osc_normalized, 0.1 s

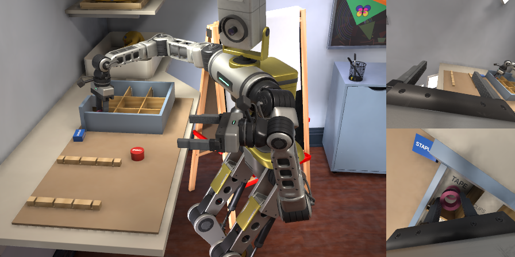R 465 -408 72, 11 3 -99, 29 -96 0, 43. L 380 377 369, 83 -55 -7, -56 -83 -1, 110. Base. Camera 688 1212 859, -31 -82 -48, -93 36 -1

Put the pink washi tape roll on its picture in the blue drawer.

[0.000, -0.002, -0.063, 0.000, 0.000, 0.000, 0.22, 0.000, 0.000, 0.000, 0.000, 0.000, 0.000, -1.00, 0.000, 0.000, 0.000]
